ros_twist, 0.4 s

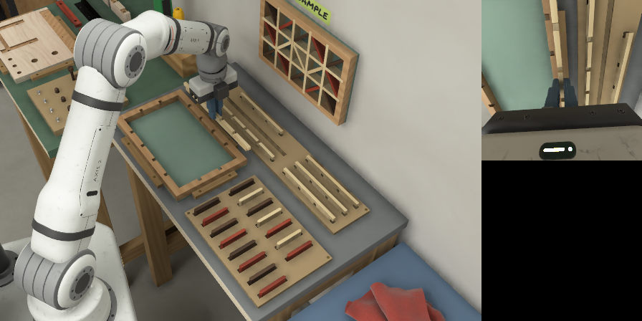R 486 392 63, 1 -2 -100, 96 26 0, 7. Camera 195 -602 1049, 23 62 -75, 94 -34 0

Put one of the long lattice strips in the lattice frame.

twist: {linear: {x: -0.146, y: -0.004, z: -0.024}, angular: {x: -0.05, y: 0.00, z: 0.00}}
gripper: {position: 0.000}
